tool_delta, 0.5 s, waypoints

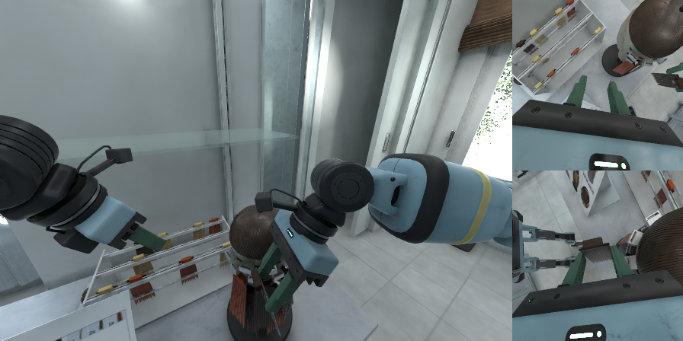R 21 284 204, -48 87 -13, -26 0 97, 45. L -197 225 250, 25 85 46, 88 0 -47, 39. Base. Camera 597, 0 34 94, 100 0 0

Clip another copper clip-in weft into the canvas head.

R367531486473511543488 L494437606530502452500
